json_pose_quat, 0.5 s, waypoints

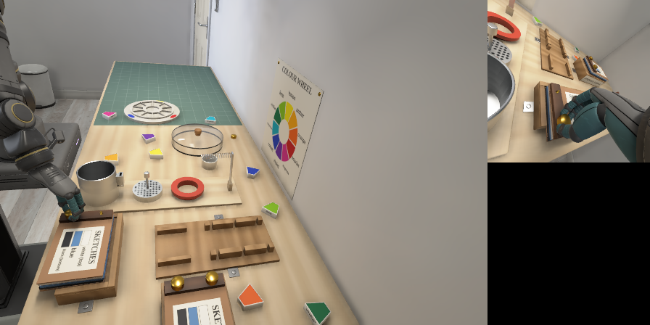R 255 -345 874, -1 1 -100, 70 -71 -2, 13, tips 13 26 104, 20 52 105, 5 53 105. Base. Camera 437 -879 1350, 29 79 -54, 95 -27 13
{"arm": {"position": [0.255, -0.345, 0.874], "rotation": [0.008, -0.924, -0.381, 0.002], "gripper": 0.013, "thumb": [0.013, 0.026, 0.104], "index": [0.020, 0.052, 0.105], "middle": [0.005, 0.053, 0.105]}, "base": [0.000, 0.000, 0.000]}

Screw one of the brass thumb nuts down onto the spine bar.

{"arm": {"position": [0.256, -0.345, 0.875], "rotation": [0.002, -0.987, -0.161, 0.000], "gripper": 0.000, "thumb": [0.014, 0.040, 0.100], "index": [0.019, 0.045, 0.103], "middle": [0.005, 0.044, 0.102]}}
